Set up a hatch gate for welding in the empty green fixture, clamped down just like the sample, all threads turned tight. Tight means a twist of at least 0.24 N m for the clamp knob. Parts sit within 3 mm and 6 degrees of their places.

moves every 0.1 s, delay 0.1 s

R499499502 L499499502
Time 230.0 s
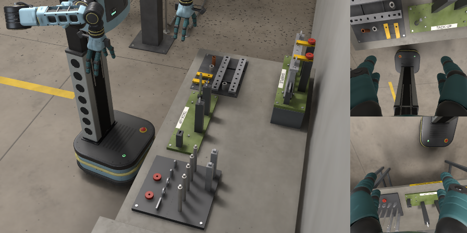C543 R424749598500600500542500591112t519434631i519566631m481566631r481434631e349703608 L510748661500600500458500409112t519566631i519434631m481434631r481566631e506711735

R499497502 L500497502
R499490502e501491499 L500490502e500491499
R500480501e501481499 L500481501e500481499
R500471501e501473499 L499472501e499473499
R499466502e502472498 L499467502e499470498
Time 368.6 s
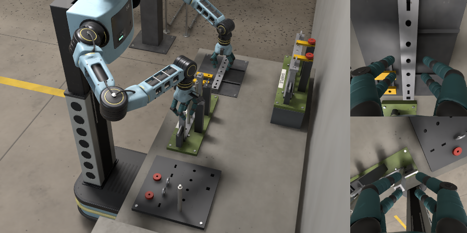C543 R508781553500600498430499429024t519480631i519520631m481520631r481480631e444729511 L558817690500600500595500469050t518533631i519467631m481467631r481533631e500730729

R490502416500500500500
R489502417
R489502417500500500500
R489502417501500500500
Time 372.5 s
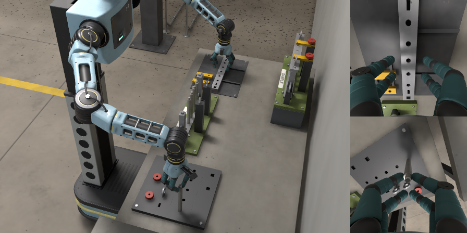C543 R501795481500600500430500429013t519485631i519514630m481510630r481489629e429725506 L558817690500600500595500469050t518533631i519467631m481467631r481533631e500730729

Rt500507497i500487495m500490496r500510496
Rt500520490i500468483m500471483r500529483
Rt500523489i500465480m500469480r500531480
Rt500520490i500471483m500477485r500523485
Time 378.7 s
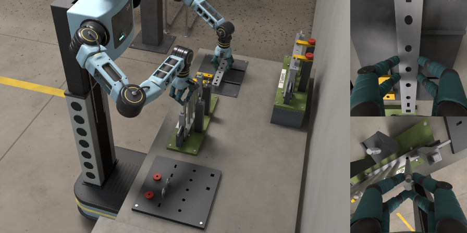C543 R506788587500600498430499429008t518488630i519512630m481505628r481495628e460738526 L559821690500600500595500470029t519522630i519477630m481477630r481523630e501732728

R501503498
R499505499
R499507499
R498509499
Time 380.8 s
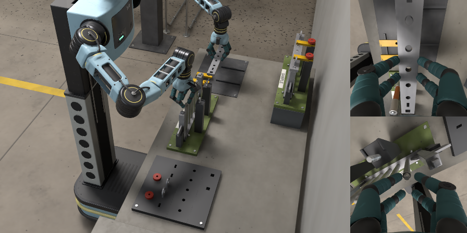C543 R507785584500600498430499429021t518481630i519518630m481516630r481484629e459735524 L549787669500600500595500470029t518522630i519477630m481477630r481522630e503722729

R494480457502506502500r500497501 L463461432
R492500446504513504500 L462472430500500500500
R490514437508521506500m500501500 L461481428
R487523428512531508500m500501500 L461487426
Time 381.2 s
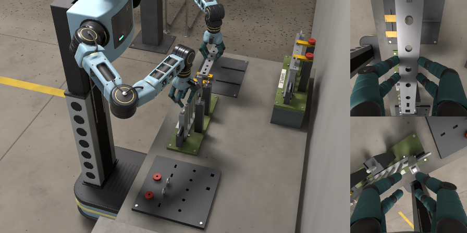C543 R506779571498600502424500435023t518480631i519520631m481519631r481481631e450732516 L538776648500600500595500470029t518522630i519477630m481477630r481522630e511724717

R483529423515538508500t500501500i500499500m500499500 L461491425500500500500
R480532419518543507500t500506498i500491497m500491498r500508498 L462495427e520505434
R479533419519545505500t500503500i500497500m500497500r500503500 L464499430
R478533421520546503500t500507498i500488496m500490497r500511497 L469502437
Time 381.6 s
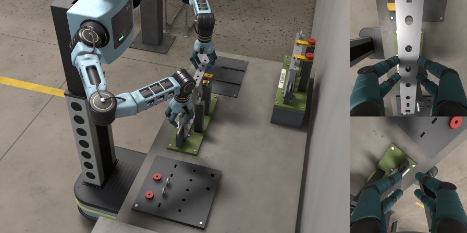C543 R502789548493598521405500470017t518483630i519516630m481516630r481483630e431731508 L527775625500600501595500470029t518522630i519477630m481477630r481522630e518726698

R479532425519544501500t500499501i500501501m500501501r500498501 L473506445
R481531432516539499500m500502501r500498501 L479511456
R484531440512532497500 L483516465
R488533451508522497500 L489516476
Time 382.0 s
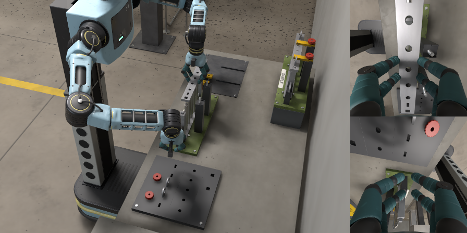C543 R496799525506591541401499515014t518484631i519515631m481515631r481485630e418728505 L519778607500600501595500470029t518522630i519477630m481477630r481522630e519728682

R490536461 L492514484
R493534473m500501500 L496508492
R496529483500502500500 L498503497
R497518491
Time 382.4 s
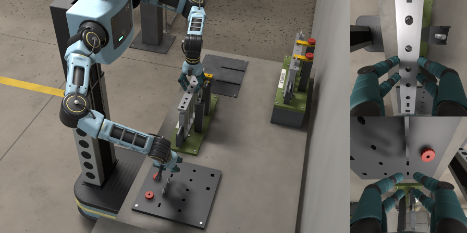C543 R494810512514588545405500530016t518483631i519516631m481516631r481484631e418731506 L517783602500600501595500470029t518522630i519477630m481477630r481522630e518730678

R498509497
hold
hold
hold
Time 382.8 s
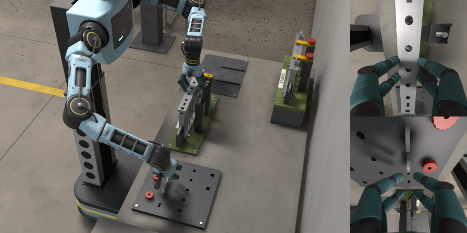C543 R493814510514588545405500530016t518483631i519516631m481516631r481484631e419732507 L517783601500600500595500470029t518522630i519477630m481477630r481522630e518730678

hold
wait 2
R500498503 L499497503
R500498504
L499497503
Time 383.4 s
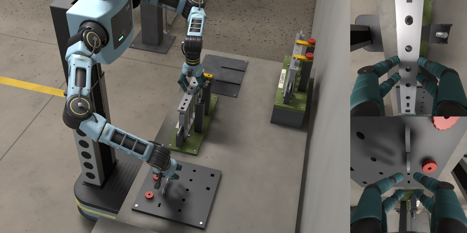C543 R494813511514588545405500530016t518483631i519516631m481516631r481484631e419732507 L517783602500600500595500470029t518522630i519477630m481477630r481522630e518730678

hold
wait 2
L499498501
L499500501
L499502501
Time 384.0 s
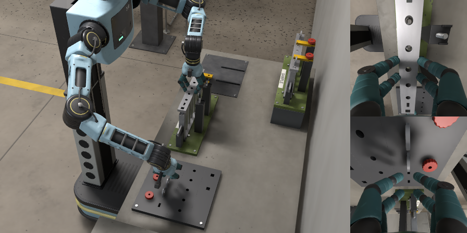C543 R494813511514588545405500530016t518483631i519516631m481516631r481484631e419732507 L517784602500600500595500470029t518522630i519477630m481477630r481522630e518731678

L499503502
L499504502
L499504502
L499505501
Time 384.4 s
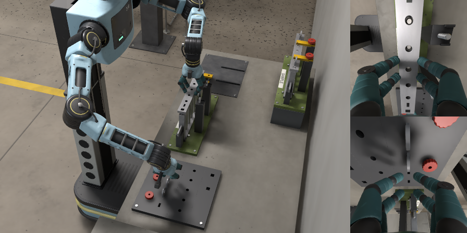C543 R494813511514588545405500530016t518483631i519516631m481516631r481484631e419732507 L517786602500600500595500470029t518522630i519477630m481477630r481522630e518731679

L499505501
L499504501
L499502501499500500500
hold
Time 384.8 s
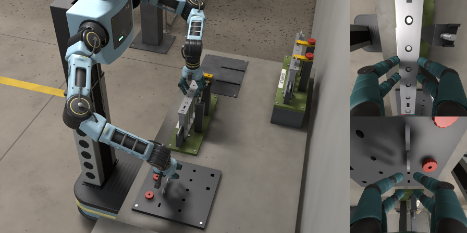C543 R494813511514588545405500530016t518483631i519516631m481516631r481484631e419732507 L517788602500600500595500470029t518522630i519477630m481477630r481522630e517732679

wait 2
L499501502t501479492i500534482m500534483r500467483
Lt500493498i500513496m500512496r500488496
L499500502t500501500i500499500m500499500r500501500
Lt500503500i500497500m500497500r500503500
Lt500504500i500495500m500495500r500504500
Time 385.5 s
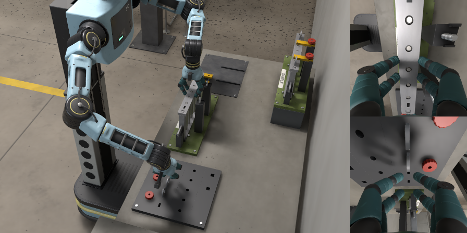C543 R494813511514588545405500530016t518483631i519516631m481516631r481484631e419732507 L517788602500600500595500470033t518525630i519476630m481476631r481525631e517732679

Lt500506500i500493500m500493500r500506500
hold
Lt500503501i500497501
L499494504m500499501
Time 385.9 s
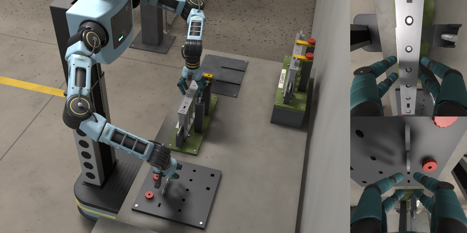C543 R494813511514588545405500530016t518483631i519516631m481516631r481484631e419732507 L517788602500600500595500470045t518530630i519470630m481470631r481530631e517733679

L500489509
L500481517500503500500
L501477527500508500500
L500479537500518500500t501500500
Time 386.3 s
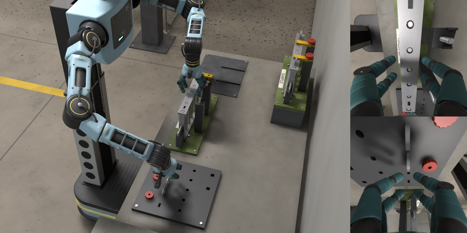C543 R494813511514588545405500530016t518483631i519516631m481516631r481484631e419732507 L517785605500600500595500469046t518531631i519469631m481469631r481531631e518731683

L501484548501527500500
L502490559501536500500
L504493568501543500500
L506497575501548500500
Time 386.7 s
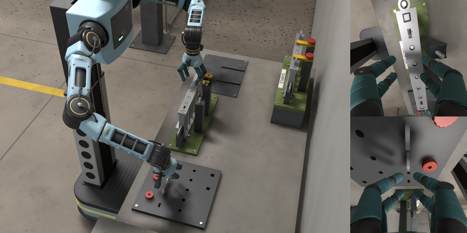C543 R494813511514588545405500530016t518483631i519516631m481516631r481484631e419732507 L518780619501600499582499443046t519531631i519469631m481469631r481531631e517727699

L509502578501550500500t500495500i500505500m500505500r500496501
L511513577501551501500
L513525574501550501500r500496501
L514540568501549500500t500495499i500509498m500510498r500491498
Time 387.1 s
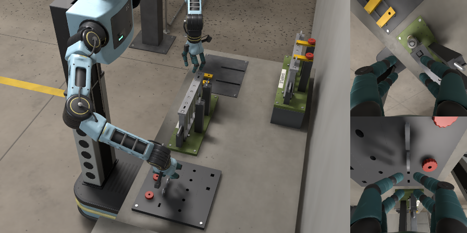C543 R494813511514588545405500530016t518483631i519516631m481516631r481484631e419732507 L521781643500600499542499409038t519527631i519473631m481473632r481528631e509723721

L515552562501546500500t500499500i500501500m500501500r500499500
L515559553501543499500m500499500
L514561545500538499500
L511559535500529499500t500501500i500498500r500501500
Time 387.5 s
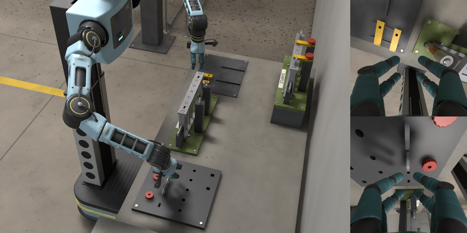C543 R494813511514588545405500530016t518483631i519516631m481516631r481484631e419732507 L525797661500600500493500400034t519525631i519475631m481475631r481525631e500724732

L509554528500521499500
L506545520
L504534513500506499500
L501521507
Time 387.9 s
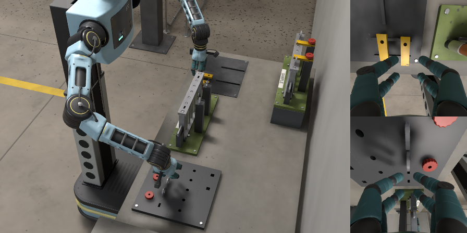C543 R494813511514588545405500530016t518483631i519516631m481516631r481484631e419732507 L528814670500600500471500404036t519526631i519474631m481474631r481526631e498727733

L500510503
hold
hold
hold
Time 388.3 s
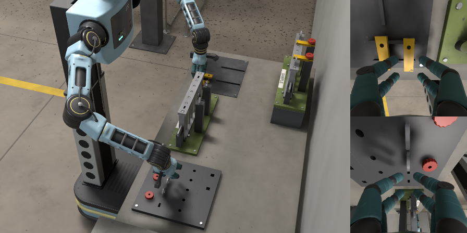C543 R494813511514588545405500530016t518483631i519516631m481516631r481484631e419732507 L529818671500600500470500405036t519526631i519474631m481474631r481526631e498728732

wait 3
L500500500
hold
hold
L499500500
hold
hold
L499505501e504499496
L499511501e504502495
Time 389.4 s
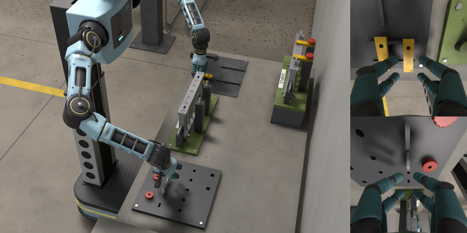C543 R494813511514588545405500530016t518483631i519516631m481516631r481484631e419732507 L529818671500600500470500405036t519526631i519474631m481474631r481526631e498728732

L499516501
L499518501
L499518500
L499515501t500494500i500506500m500506500r500494500
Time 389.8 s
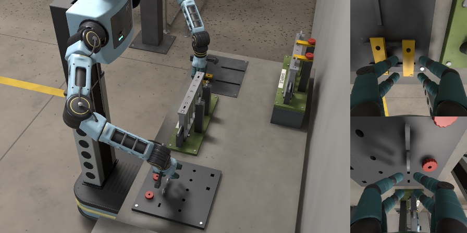C543 R494813511514588545405500530016t518483631i519516631m481516631r481484631e419732507 L529823671500600500470500405036t519526631i519474631m481474631r481526631e499730730

L499511500500500500500t500496500i500505499m500505499r500496499
L499507501t500487496i500520493m500520493r500480493
Lt500495500i500505500m500505500r500495500
Li500497501m500498501
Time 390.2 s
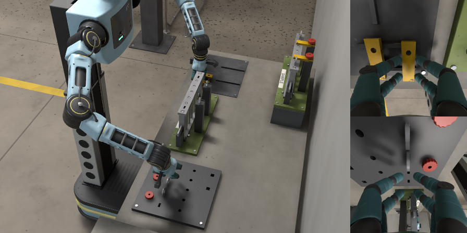C543 R494813511514588545405500530016t518483631i519516631m481516631r481484631e419732507 L529826671500600500470500405021t519519630i519482630m481482630r481518630e500731729

Lt500492498i500512496m500513496r500487496
Lt500480490i500531484m500532483r500470484
R500499501 Lt500472484i500543471m500543470r500459472
Lt500474485i500541472m500541471
Lr500461473
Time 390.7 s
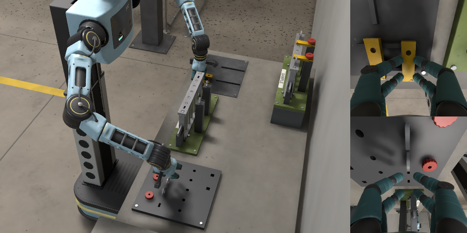C543 R494813511514588545405500530016t518483631i519516631m481516631r481484631e419732507 L529825671500600500470500405003t519510627i519491627m481489628r481509627e500731730

Lt500482490i500529480m500532478r500470479
L500500500t499483492i500521487m500528482r500478486
L500495500t499485493i500518489m500526484r500480488
L500489500t500506504i500492506m500496503r500507505
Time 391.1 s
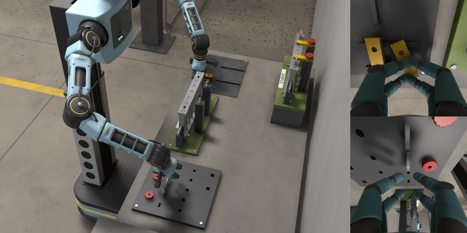C543 R494813511514588545405500530016t518483631i519516631m481516631r481484631e419733507 L529825671500600500470500405000t519508627i519498624m481493627r481503625e500731729

L500483500t500498500i500504500m500509497r500495499
L499484500t500503502i500495503m500500501r500504503
Lt500504502i500489504m500493503r500510504
Lt500505503m500493503
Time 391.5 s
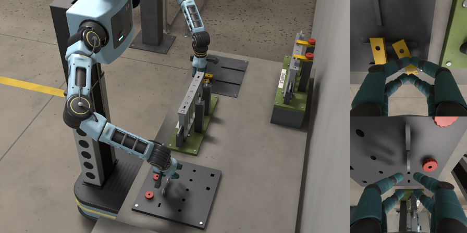C543 R494813511514588545405500530016t518483631i519516631m481516631r481484631e419732507 L529821671500600500470500405002t519511629i519494628m481491629r481507628e499729731

Li500492503r500507503
hold
Lt500509500i500490501m500490501r500510501
L499499501t500511500i500488501m500488500r500512500
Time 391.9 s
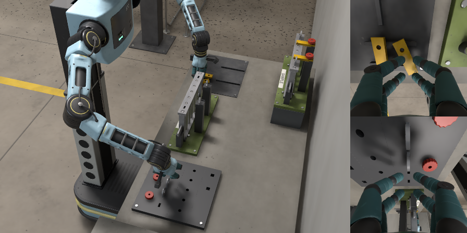C543 R494813511514588545405500530016t518483631i519516631m481516631r481484631e419732507 L529821671500600500470500405016t519516631i519485631m481485631r481516631e499729731

L499498501500498500500
L500496501500493500500i500494500
L500495501500486500500
L500494501500477500500
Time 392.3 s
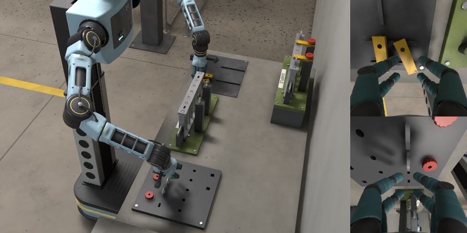C543 R494813511514588545405500530016t518483631i519516631m481516631r481484631e419732507 L529820671500600500476500403035t519526631i519475631m481475631r481526631e499729731

L500494501500471500500
L500494501500472500500
L500495501500477500500
hold
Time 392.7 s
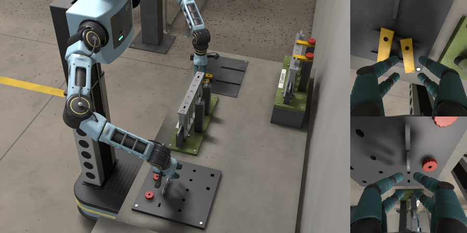C543 R494813511514588545405500530016t518483631i519516631m481516631r481484631e419732507 L529818671500600500505500400036t519526631i519474631m481474631r481526631e498729732

L500498501500493500500
hold
hold
hold
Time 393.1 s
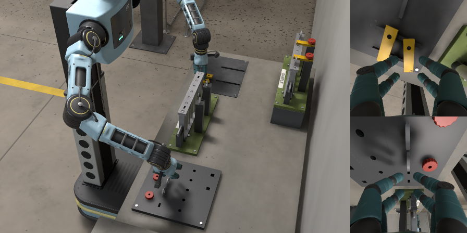C543 R494813511514588545405500530016t518483631i519516631m481516631r481484631e419732507 L529818671500600500511500401036t519526631i519474631m481474631r481526631e498729732

L499505500
L499511500500501499500
L499516500
L498519500
L499518500
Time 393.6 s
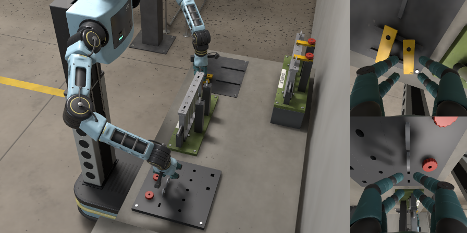C543 R494813511514588545405500530016t518483631i519516631m481516631r481484631e419732507 L529821671500600500510500401036t519526631i519474631m481474631r481526631e499730731

L499515500t500494500i500506500m500505500r500494500
L499511501t500496499i500505499m500504499r500496499
L499507501t500487496i500520494m500520494r500480494
Lt500495500i500505500m500504500r500496500
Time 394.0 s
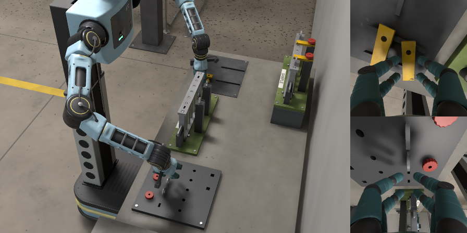C543 R494813511514588545405500530016t518483631i519516631m481516631r481484631e419732507 L529826671500600500510500401027t519522631i519478631m481478630r481522630e499732730

Li500498501m500502501r500498501
Lt500492498i500513496m500513496r500487496
Lt500480490i500532483m500531484r500469484
Lt500472483i500543470m500542471r500459471
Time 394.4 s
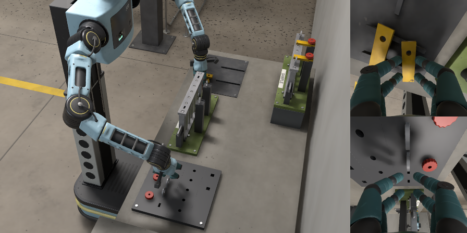C543 R494813511514588545405500530016t518483631i519516631m481516631r481484631e419732507 L529827671501600500510500401019t519517631i519482630m481482630r481517630e499732729

Lt500473484i500541471m500540472r500460472
Lt500474486r500461473
Lt500475486
L499496501
L499492501
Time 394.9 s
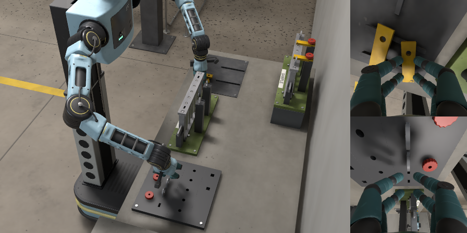C543 R494813511514588545405500530016t518483631i519516631m481516631r481484631e419732507 L529827671500600500510500401017t519516629i519483630m481483630r481516630e499732729

L499486500
L499481500
L499484500
hold
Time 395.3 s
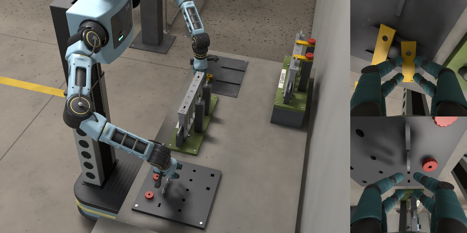C543 R494813511514588545405500530016t518483631i519516631m481516631r481484631e419732507 L529823671501600500510500401017t519516629i519483630m481483630r481516630e498730731

L499495500
hold
hold
hold
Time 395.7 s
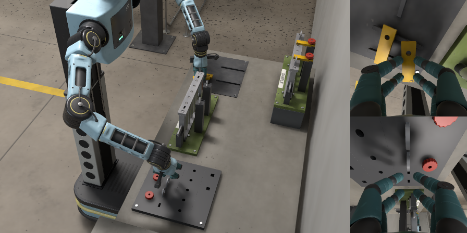C543 R494813511514588545405500530016t518483631i519516631m481516631r481484631e419732507 L529821671501600500510500401017t519516629i519483630m481483630r481516630e498730731

R499506500 L499489498
R498513499 L498476495
R498519499 L497458489
R498522500 L495446482
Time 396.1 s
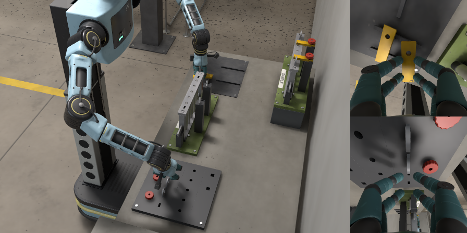C543 R494816511514588545405499530016t518483631i519516631m481516631r481484631e420734507 L529815669501600500510500401017t519516629i519483630m481483630r481516630e498728732

R499521501 L493440474
R499519500t500505500i500495500m500495500r500504500 L491440467e515487489
R499514501 L489441457e522491479
R499509500t500505500i500495500r500504500 L488443449
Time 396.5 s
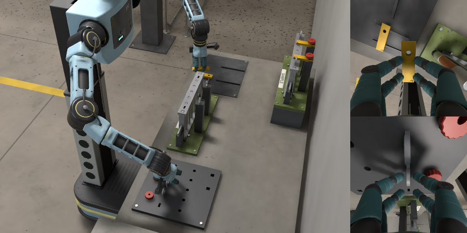C543 R494823511514588545405499530010t518487631i519513631m481514631r481486631e422737509 L527797660501600500510500401017t519516629i519483630m481483630r481516630e501724730

Rt500505500i500495500m500495500r500504500 L486445440500502501500
Rt500505500i500495500m500495500r500504500 L486449434500505501500
Rt500505500i500495500m500495500r500504500 L486459429501511501500
Rt501500500i500499500m500495500r500504500 L487471425501517500500
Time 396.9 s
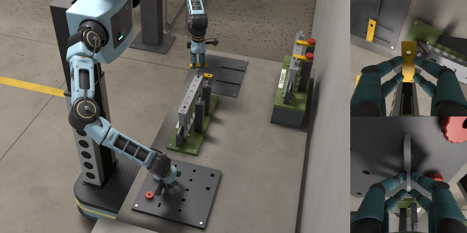C543 R494824511514588545405500530003t518491632i519510632m481508631r481490631e423738509 L523781640500600500506500400017t519516629i519483630m481483630r481516629e512724716

Ri500500499m500496500r500504500 L487480421501521500500
Rr500504500 L488486419500523500500
R499497501t500513494i500481491m500484491r500515492 L489489420500522500500t500475487i500541471m500540472
R499493501t500524487i500466478m500469478r500530479 L490493423500519500500
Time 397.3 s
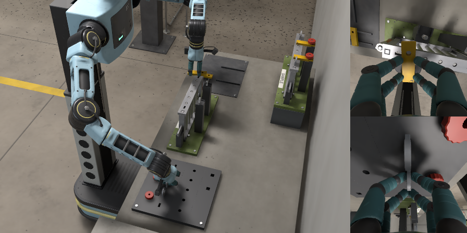C543 R494824511514589544405500530002t519491631i519509631m481506631r481493631e423738509 L520776615500600502483502401017t519516629i519483630m481483630r481516630e519724691

R499485501t500531479i500457465m500460464r500539465 L491496431500513499500
R499480501t500526484i500463473m500466473r500533474 L492498440499508499500
R499482502t500519489i500470481m500473481r500526482 L494501451
Rt500514494i500477488m500481489r500518490 L495503461
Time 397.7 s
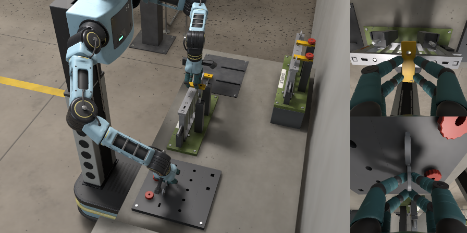C543 R494819511514588544405500530000t519493630i519508631m481504630r481495630e421735508 L518775594500600503471503404017t519516629i519483630m481483630r481516630e518723670

L497505472
L498504482
L499503490
hold
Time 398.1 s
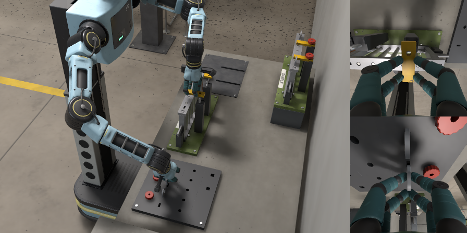C543 R494818511514588545405500530000t519493631i519509631m481504630r481494630e421735508 L517776586500600502471502404017t519516629i519483630m481483630r481516630e516723662

hold
hold
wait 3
L500499503
hold
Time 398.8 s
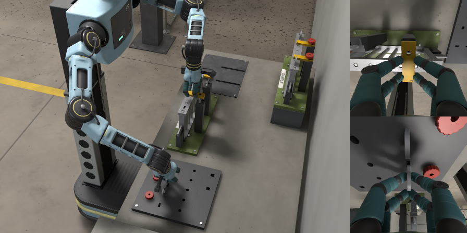C543 R494818511514588545405500530000t519493631i519509631m481504630r481494630e421735508 L517777586500600502471502404017t519516629i519483630m481483630r481516630e516723662

L499499503
hold
Lt500476488m500540471
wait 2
L499501501500501500500
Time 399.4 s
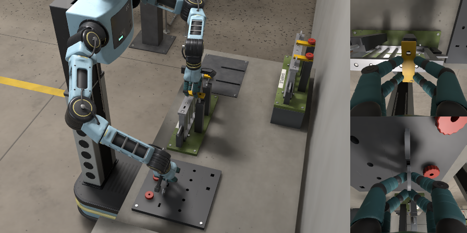C543 R494818511514588545405500530000t519493631i519509631m481504630r481494630e421735508 L517777586500600502471502404017t519516629i519483630m481483630r481516630e516723662

L499503500
L499505500
L499506501
L499508501
